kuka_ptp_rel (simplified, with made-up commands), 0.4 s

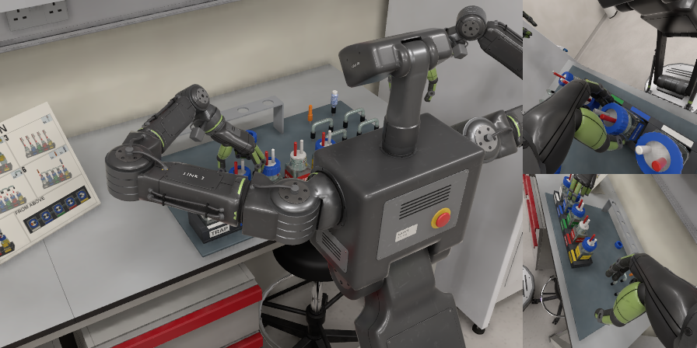R joints 137 92 -99 128 116 -83 -3, 311 -299 282, 0 0 -100, 70 72 1, 60, tips 14 9 124, 23 84 126, 7 85 125, -10 41 66, -21 39 60. L joints 99 49 -97 100 130 -76 -73, 398 147 148, -1 1 -100, 49 87 1, 61, tips 15 -9 124, 23 -84 125, 6 -84 125, -10 -40 62, -22 -39 56. Torso joints 460. Base. Camera -669 663 1038, 70 -38 -60, -49 -87 -2

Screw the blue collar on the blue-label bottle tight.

R: PTP_REL {A1 -0.08, A2 -0.20, A3 -0.09, A4 -0.34, A5 0.00, A6 0.05, A7 -0.16}
R: GRIP(60.0)
L: PTP_REL {A1 10.05, A2 10.16, A3 -9.19, A4 16.99, A5 -18.38, A6 23.16, A7 47.73}
L: GRIP(59.9)
L: SET_ring({ring_x 0.0, ring_y 0.0, ring_z 2.4})
L: SET_little({little_x 0.1, little_y 0.2, little_z 2.4})
SET_torso({t1 -0.8})
